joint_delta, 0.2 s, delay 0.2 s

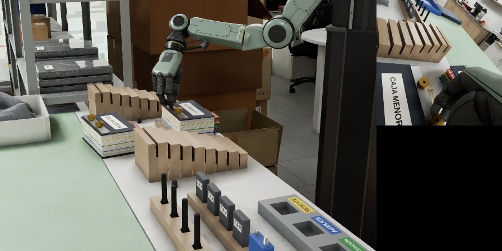R joints 80 29 68 37 -92 -80, 297 -538 109, 0 1 -100, 100 5 0, 16, tips 20 38 148, 31 74 150, 8 73 149, -13 49 71. Torso joints 756. Base. Camera 1785 358 583, -83 -46 -31, -48 87 -1

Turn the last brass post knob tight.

R477385681397643843485t502521493i498488496m500490496r500501497 B500500500
